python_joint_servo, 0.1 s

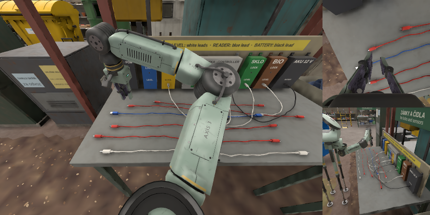R joints 34 114 -70 102 108 -103 93, 668 165 103, 18 -5 -98, -32 -95 -1, 21. Torso joints 521. Base. Head 0 42. Camera 240 0 408, 74 0 -67, 0 -100 0
arm.servo_j([0.589, 1.992, -1.214, 1.788, 1.882, -1.800, 1.618])
arm.gripper.move(0.021)
torso.move(0.521)
base.move(0.000, 0.000, 0.000)
head.move(0.001, 0.732)

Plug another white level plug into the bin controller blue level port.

arm.servo_j([0.741, 1.979, -1.161, 1.877, 1.923, -1.820, 1.665])
